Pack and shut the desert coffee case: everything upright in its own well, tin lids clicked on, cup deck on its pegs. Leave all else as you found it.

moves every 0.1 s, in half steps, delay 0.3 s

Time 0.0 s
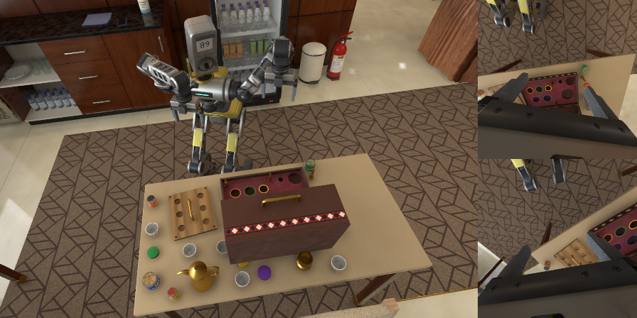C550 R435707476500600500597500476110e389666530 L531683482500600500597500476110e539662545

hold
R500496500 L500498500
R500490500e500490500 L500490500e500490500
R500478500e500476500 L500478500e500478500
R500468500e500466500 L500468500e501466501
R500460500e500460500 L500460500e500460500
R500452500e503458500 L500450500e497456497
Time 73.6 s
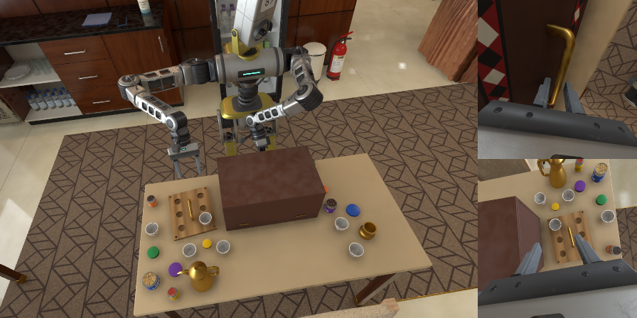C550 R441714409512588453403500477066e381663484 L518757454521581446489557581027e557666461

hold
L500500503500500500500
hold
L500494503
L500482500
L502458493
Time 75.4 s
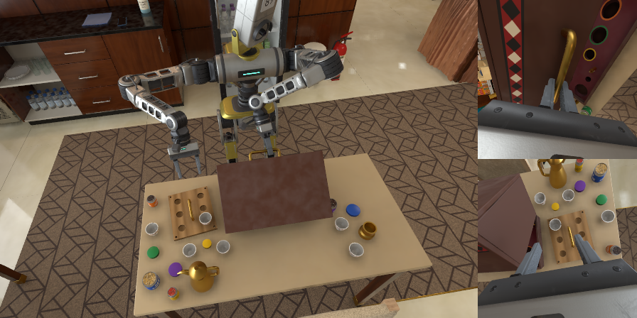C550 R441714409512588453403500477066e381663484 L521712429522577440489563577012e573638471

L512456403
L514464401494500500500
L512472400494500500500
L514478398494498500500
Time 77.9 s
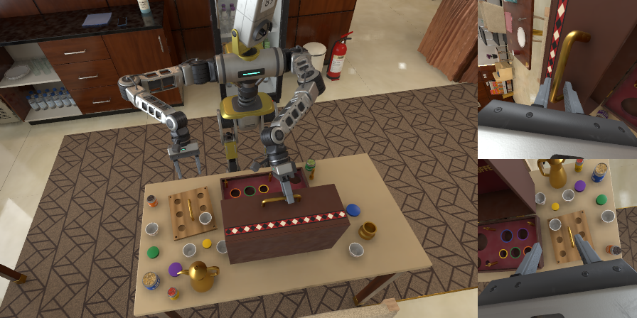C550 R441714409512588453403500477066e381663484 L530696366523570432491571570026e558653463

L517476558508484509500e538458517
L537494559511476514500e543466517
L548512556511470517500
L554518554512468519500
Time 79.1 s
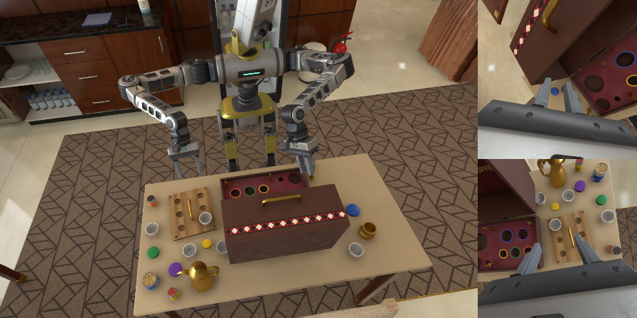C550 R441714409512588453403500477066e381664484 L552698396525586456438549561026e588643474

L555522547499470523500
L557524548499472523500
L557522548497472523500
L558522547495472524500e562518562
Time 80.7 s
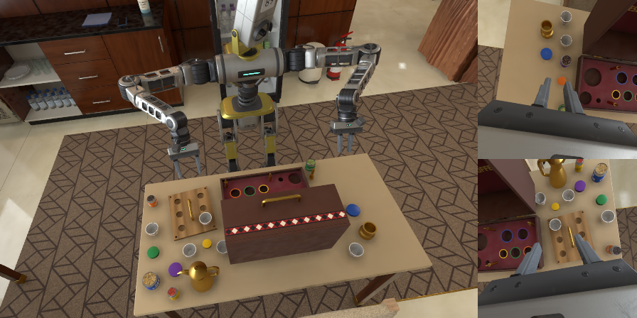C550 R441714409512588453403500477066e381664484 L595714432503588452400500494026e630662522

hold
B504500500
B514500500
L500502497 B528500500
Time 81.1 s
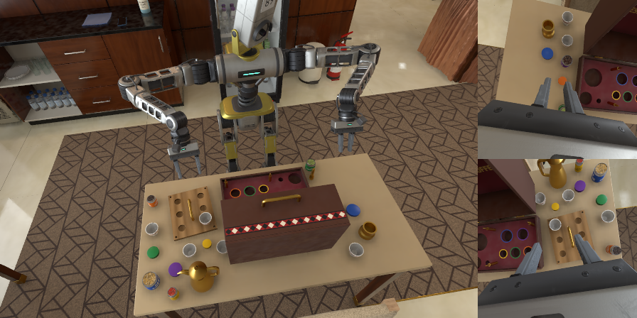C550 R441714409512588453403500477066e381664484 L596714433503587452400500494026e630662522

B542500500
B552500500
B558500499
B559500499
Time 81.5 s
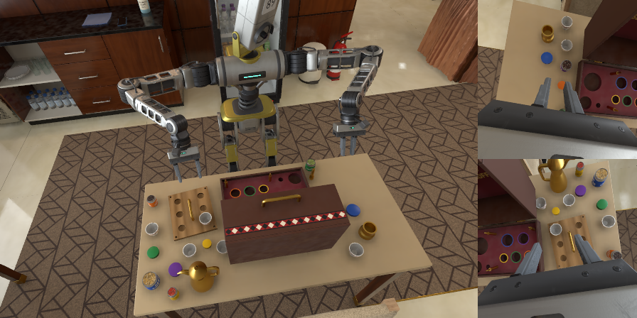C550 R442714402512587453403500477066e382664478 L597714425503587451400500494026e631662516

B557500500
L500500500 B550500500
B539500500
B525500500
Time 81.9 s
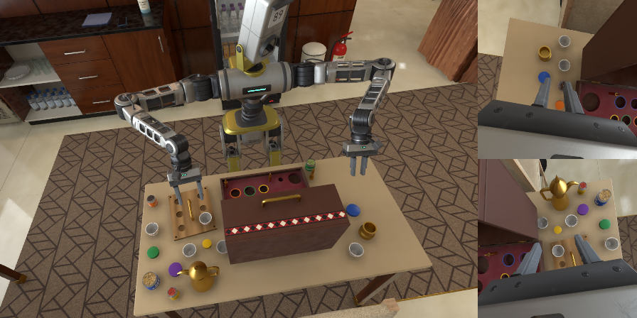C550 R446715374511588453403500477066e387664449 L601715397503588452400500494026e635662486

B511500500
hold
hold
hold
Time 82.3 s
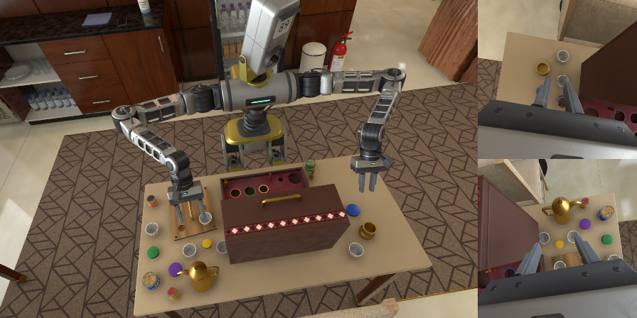C550 R448715361511588453403500477066e389664436 L603715384503588452400500494026e637662474

hold
hold
hold
R496512498503502500504 L503506497500504500540
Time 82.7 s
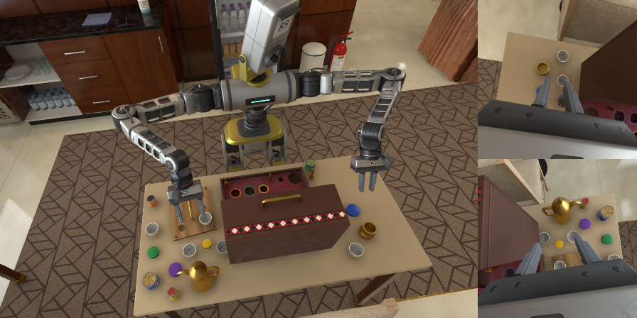C550 R448714362511588453403500477066e389664437 L603715385503587452400500494026e637662474

R493526496507506502500 L506516494503510500540
R487546493514512503500 L509530489503520500527
R482564490520518503500 L512542483503528500500
R479578487525522503500 L516550482506532500500
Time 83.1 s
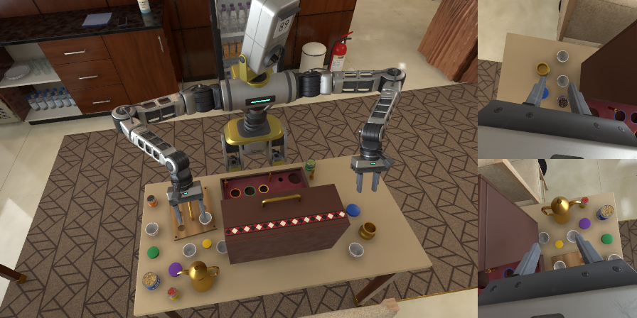C550 R447717362510589455402500479070e389664436 L603716385501588452400500497066e637663474

R479586487527524502500 L516552482507536499500
R478588488527524502500 L517554481506538497500
R478586488528524501500e535512456 L517554481504538499500
R479582487527522499500 L517554481504536499500e491508467
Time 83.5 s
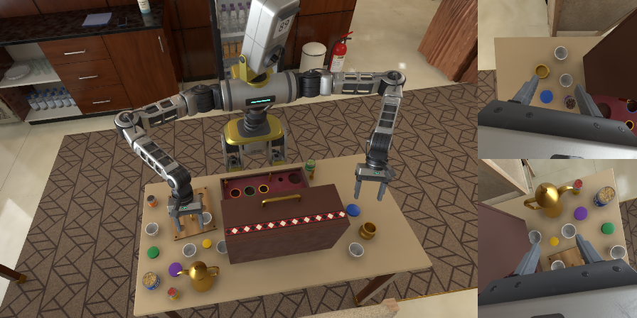C550 R443733359502596470400500494070e394666428 L606726381491590457402500521070e637665471

R481576485524522499500 L519554482506536497500
R485566490520518498500 L519554482504538496500
R487554493516514496500 L519556482504538496500
R492536494510510499500 L519554482504536496500
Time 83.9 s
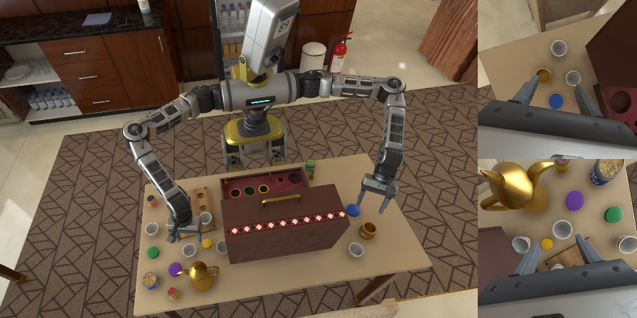C550 R438751356499600490401500511070e403669418 L610738377481591464411499546070e635667464

R494522497506506500500 L517550483504534496500
R497510500 L514542486502530496500
L512534489502524496500
R500500500500500500500 L509524492501516499500
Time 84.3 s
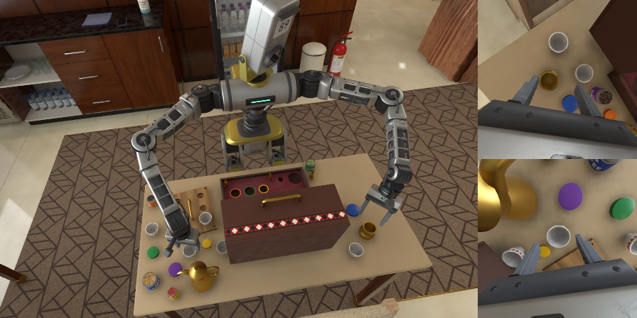C550 R436760355500600499402500519070e407674414 L614750373475593474427499568070e631673455

L506514494501510499500
L504506499
L500502500499502499500
hold
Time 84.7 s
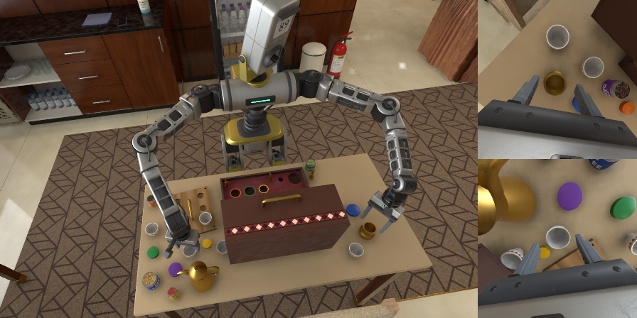C550 R436760355500600500402500520070e407674414 L616755371473594479437500578070e628677450

hold
hold
R499512501 L501512501
R497524503 L501524501
R499534501 L499534501
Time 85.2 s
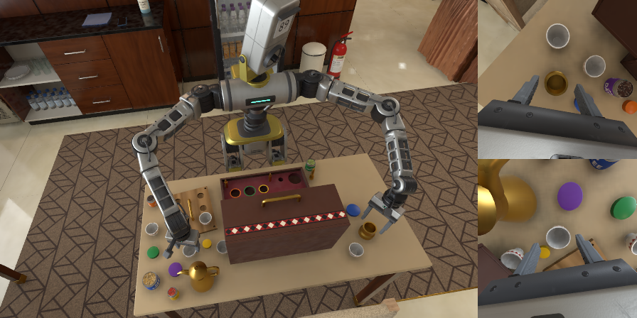C550 R436760355500600500402500520070e407674414 L616756371473594478438500578070e628677450

R500536500 L500536500
R500532500 L500532500
R500522500 L499520499
R500510500 L500510500
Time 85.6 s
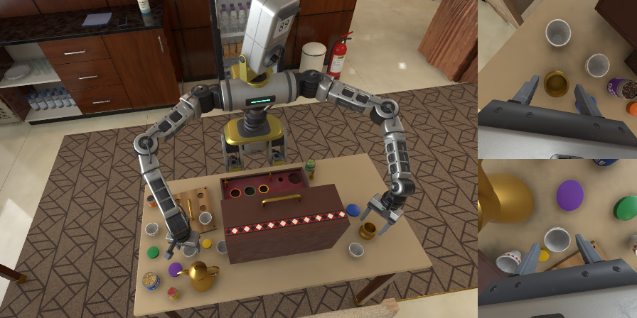C550 R436766355500600500402500520070e409677413 L616761371473594478438500578070e627680448

hold
R500500500
L500500500
hold
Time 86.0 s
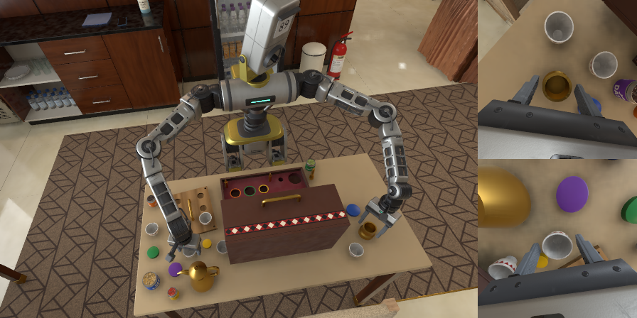C550 R436770355500600500402500520070e409679412 L616765371473594478438500578070e626682448

hold
R500500500500500500460 L500500500500500500460
R500500500500500500460 L500500500500500500460
R500500500500500500460 L500500500500500500460
R500500500500500500490 L500500500501500501490
R500494500500500500490 L500494500501500501490
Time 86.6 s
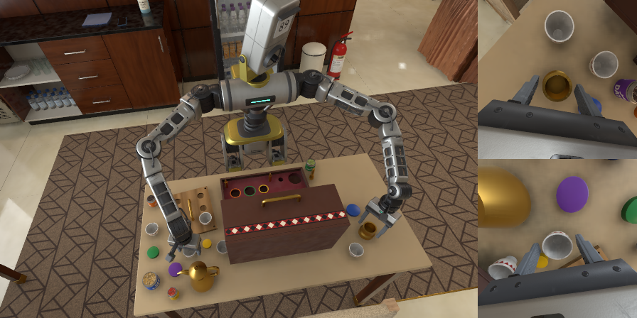C550 R436770355500600500402500520052e409679412 L616765371473594478438500578050e626682448

R500480503500500500490 L500482500500500500490
R491468520 L493460507500504500500
R478464549 L481436518500510500500
R466468574 L464428534499518499500
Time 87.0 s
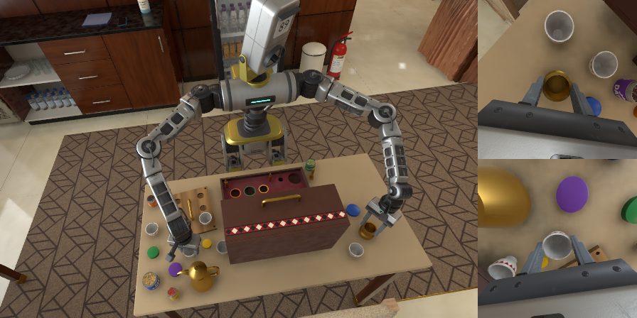C550 R436769355500600500402500519052e409678413 L616765371473594479438500578050e626681448

R461476587 L446438554499528501500e527458546
R464484584 L436456566500534503500
R468492571 L433472572501536501500
R476494553 L433482572500536500500
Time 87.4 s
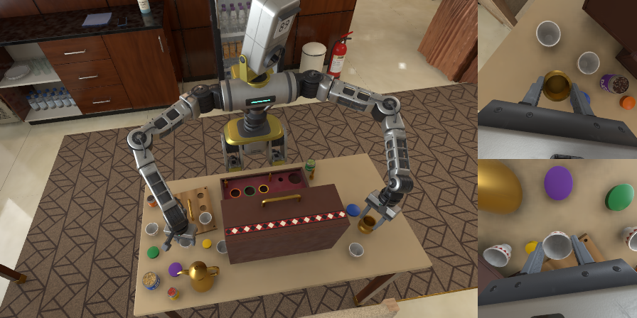C550 R430762367500600499402500519052e396673425 L611753377472594481446501584050e631673455

R484496535 L432488570500536500500
R491498520 L433488569501538501500
L433490569501538501500
R499500501 L435490570500536500500
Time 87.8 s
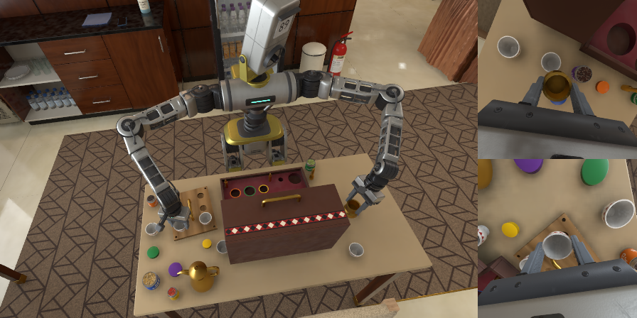C550 R424760380500600499402500520052e389673436 L596748392468594489470500595050e634671463

L433490572500536500500
L435490570500536503500
L435490570501536501500e500494497
Re500494497 L436492572501536501500e497492489
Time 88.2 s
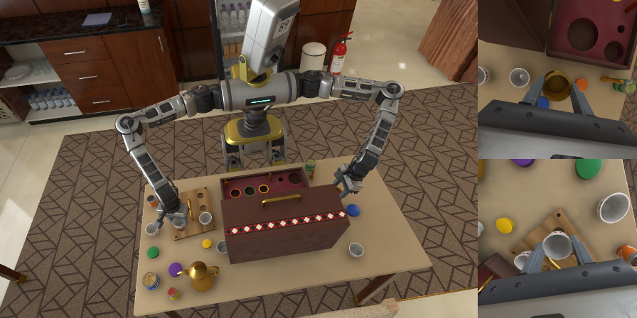C550 R423760382500600500402500519052e388673437 L582746407467594499497500600050e635671466

L435492570500536500500
L436496569500534500500
L439498566501534501500
L446504559501530501500
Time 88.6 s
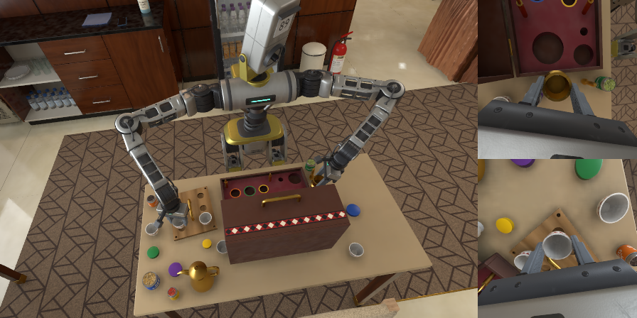C550 R423760382500600500402500520052e388672436 L569745420467594507521500598050e635670465

L456510550500524500500
L469514535501518501500e484506468
L484516518501510501500e488504478
L493510507e493502490
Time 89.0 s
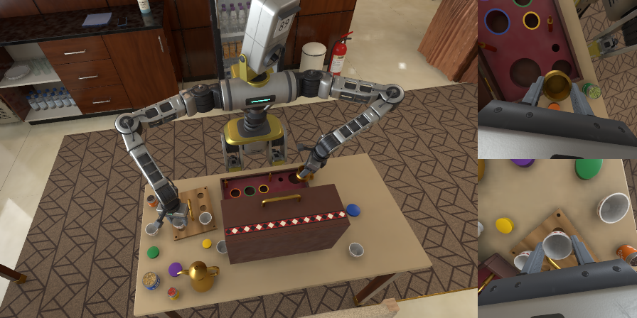C550 R423760382500600500402500520052e388672436 L555746436470594515546500589050e632672457

L497504503
L500500500500500500500
hold
hold
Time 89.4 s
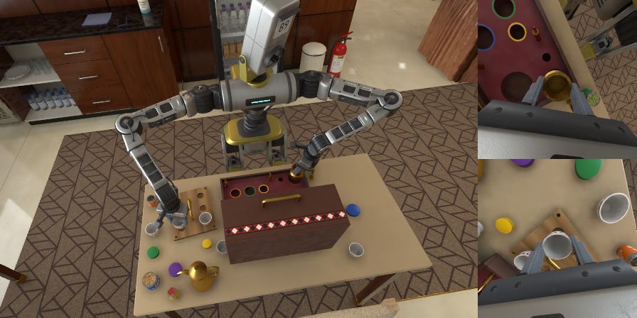C550 R423759382500600500402500520052e388672436 L552749440471594518552500585050e631672454

hold
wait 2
R499514501 L499510501
R497526503 L497524503
R499534501 L497532503
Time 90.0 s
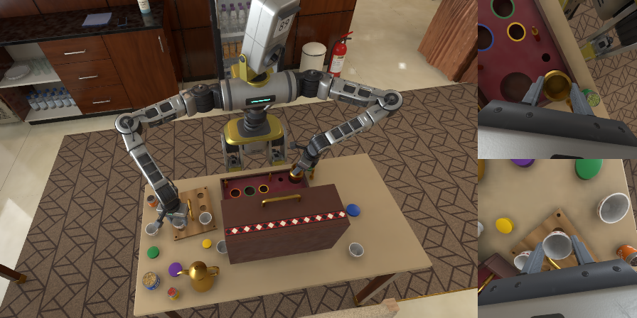C550 R423760382500600500402500519052e388672436 L552750439471594518552500585050e631673454

R500532500 L500532503
R499528501 L501528501
R500520500 L500524500
R500510500 L500520500
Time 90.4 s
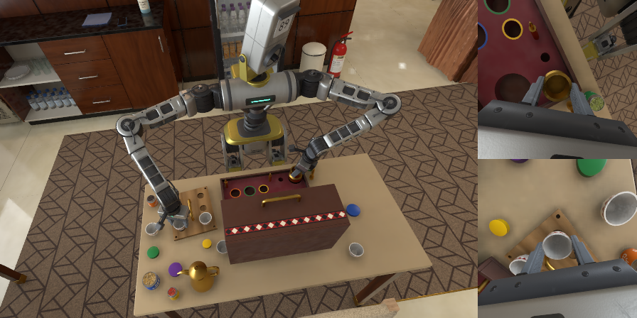C550 R423766382500600500402500520052e390674434 L551757440471594518552500585050e629676452

L500516500
L500508500
hold
hold
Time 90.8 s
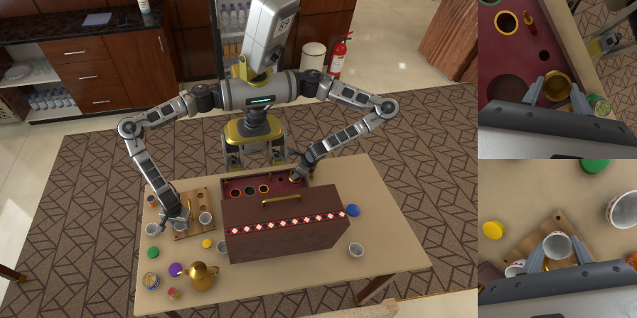C550 R423769382500600499402500519052e390674433 L551762440471594518552500585050e629679451

hold
R500502500501500499518 L500502500500500500514
hold
hold
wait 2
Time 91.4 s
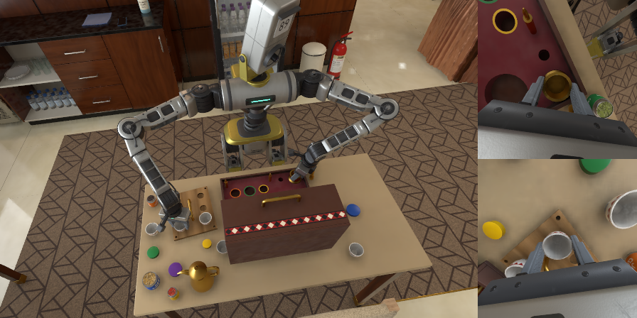C550 R423769382501600500402501520052e390674433 L551762440471594518552500585064e629679451

hold
R500498500 L500498500
R500488500 L500486500
R497478500 L504472502500502500500
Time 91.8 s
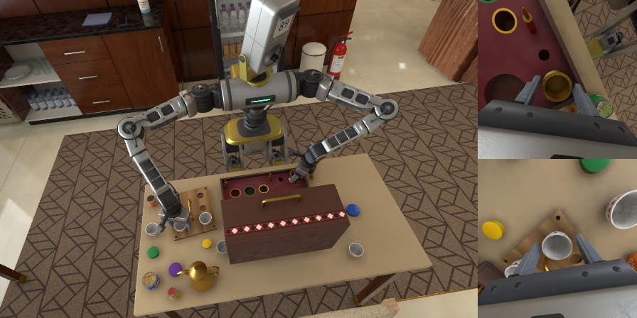C550 R423769382501600500402501519070e390675433 L551762440471594518552500585064e628679451

R484466498499504501500 L524460505500512500500
R469458496500506500500 L546458508500522500500
R441466496500510500500 L563468512500530500500
R418482492500514500500 L568478513500532500500
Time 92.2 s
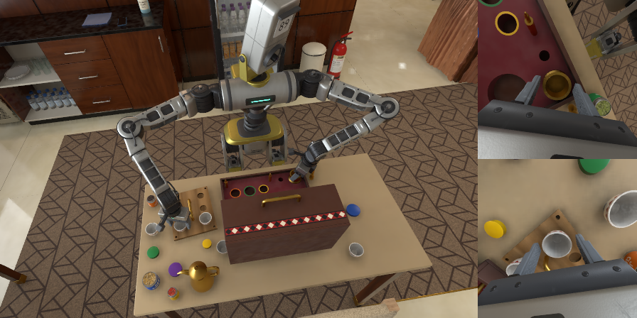C550 R422766382500600500402500520070e389673436 L552758440471594518553500585064e630676454

R412494492501514501500 L562488513500530500500
R421500492501514501500 L551494510501524499500
R435502493500512500500 L537496507501518499500
R446502493500508500500 L523498503500512500500
